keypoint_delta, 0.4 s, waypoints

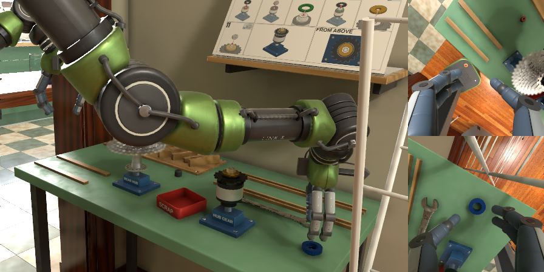R 236 382 724, 0 100 0, -6 0 -100, 56, tips 0 -37 145, 12 36 146, -12 36 146. L -343 240 1002, 0 100 1, 100 0 5, 50, tips 0 34 145, 12 -33 147, -12 -33 146. Base. Camera 435, 1 28 96, 100 -5 0

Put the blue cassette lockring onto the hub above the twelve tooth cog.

R502542498501500506500500497t500500500i500500500m500500500 L500500500505500500496500500t500500500i500499500m500499500 B500500500
